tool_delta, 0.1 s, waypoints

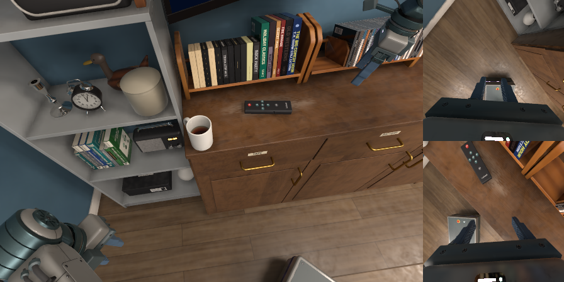R 389 389 478, -20 98 3, 51 8 86, 82. L -267 496 50, 8 100 4, 62 -9 78, 34. Camera 577, -6 83 56, 100 8 0

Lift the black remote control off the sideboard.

R525496536505517487500 L497528503496499501466
